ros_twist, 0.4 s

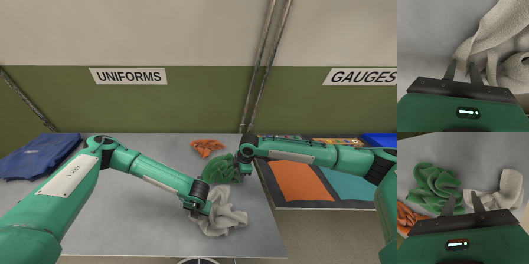R 509 -203 919, -2 0 -100, -100 0 2, 40. L 366 7 822, 1 4 -100, -28 -96 -4, 33. Base. Head 0 40. Camera 141 -1 1506, 76 0 -64, 0 -100 0

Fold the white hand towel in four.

right_twist: {linear: {x: 0.000, y: 0.000, z: 0.000}, angular: {x: 0.00, y: 0.00, z: 0.00}}
right_gripper: {position: 0.040}
left_twist: {linear: {x: 0.000, y: 0.001, z: -0.007}, angular: {x: 0.00, y: 0.00, z: 0.00}}
left_gripper: {position: 0.032}
cmd_vel: {linear: {x: 0.000, y: 0.000}, angular: {z: 0.000}}
head: {pan: 0.00, tilt: 0.00}
